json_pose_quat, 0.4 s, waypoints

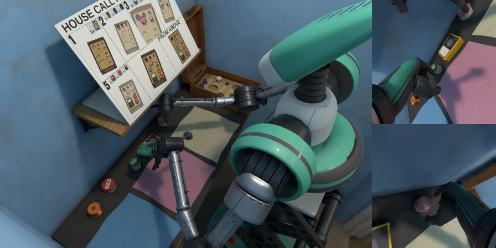R 585 12 58, 0 -8 -100, 75 -66 5, 41, tips 15 9 124, 15 85 125, 7 44 74, -10 40 66, -21 40 59. L 445 261 85, 4 26 -96, -99 16 1, 18, tips 15 -24 124, 15 -70 125, 6 -43 74, -10 -40 66, -21 -39 60. Base. Camera 7 572 912, 41 -51 -76, -80 -60 -3
{"right": {"position": [0.585, 0.012, 0.058], "rotation": [0.038, 0.910, 0.413, -0.019], "gripper": 0.041, "thumb": [0.015, 0.009, 0.124], "index": [0.015, 0.085, 0.125], "middle": [0.007, 0.044, 0.074], "ring": [-0.010, 0.040, 0.066], "little": [-0.021, 0.040, 0.059]}, "left": {"position": [0.445, 0.261, 0.085], "rotation": [0.100, -0.641, 0.756, 0.088], "gripper": 0.018, "thumb": [0.015, -0.024, 0.124], "index": [0.015, -0.070, 0.125], "middle": [0.006, -0.043, 0.074], "ring": [-0.010, -0.040, 0.066], "little": [-0.021, -0.039, 0.060]}, "base": [0.000, 0.000, 0.000]}

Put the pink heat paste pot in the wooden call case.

{"right": {"position": [0.589, 0.017, 0.056], "rotation": [0.034, 0.914, 0.405, -0.017], "thumb": [0.015, 0.008, 0.124], "middle": [0.007, 0.043, 0.074]}, "left": {"thumb": [0.015, -0.023, 0.124], "ring": [-0.010, -0.040, 0.065], "little": [-0.021, -0.039, 0.059]}}
